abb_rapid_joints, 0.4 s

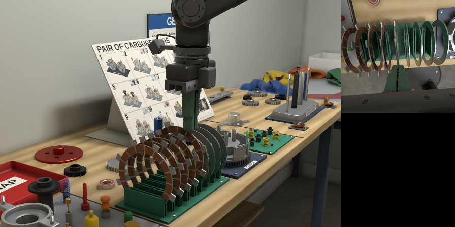R joints 12 39 79 0 62 29, 566 -174 149, 0 0 -100, -65 -76 0, 2. Torso joints 499. Base. Camera 713 662 394, -13 -96 -26, -99 13 1
MoveAbsJ [12.0,39.5,78.7,0.0,61.7,28.9], vmax, fine, tool0;
g_MoveTo 1.7;
Set_torso [498.9];
Set_base [0.0,0.0,0.0];

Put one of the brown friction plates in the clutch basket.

MoveAbsJ [15.3,36.2,68.8,6.0,77.8,24.8], vmax, fine, tool0;
g_MoveTo 0.0;
